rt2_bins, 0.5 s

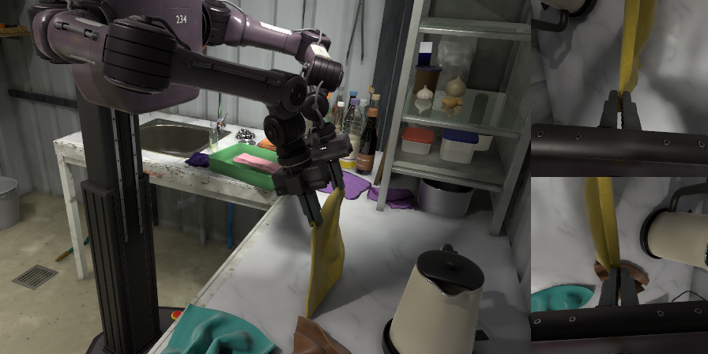R 544 -12 237, 40 5 -91, 91 12 41, 4. L 516 178 236, 40 5 -91, -90 -13 -41, 5. Camera 836 -714 676, -47 78 -42, 85 53 5

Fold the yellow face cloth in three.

0 102 124 115 127 132 128 255 102 124 115 127 133 128 240
